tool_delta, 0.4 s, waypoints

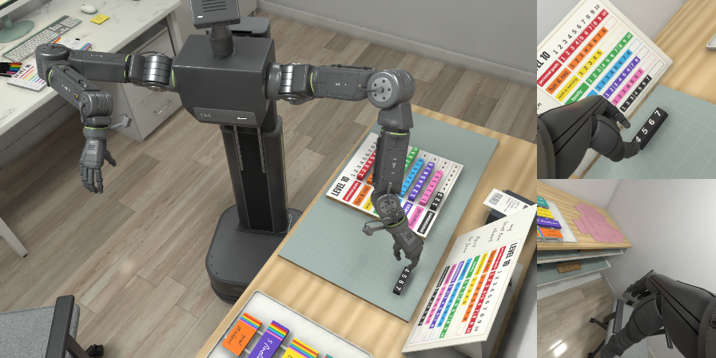R -522 976 907, 0 100 0, -21 0 -98, 81, tips 13 -10 103, 18 89 104, 3 90 105, -11 90 102, -24 88 86. L 289 1202 736, 0 100 0, -70 0 71, 14, tips 12 -21 104, 13 -58 105, 6 -36 62, -8 -33 55, -18 -33 50. Base. Camera 2099, -6 75 66, 100 8 0

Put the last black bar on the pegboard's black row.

R501499500500500500500t500500500 L520482504501500473499t500500500i500500500m500500500r500500500l500500500 B500500500
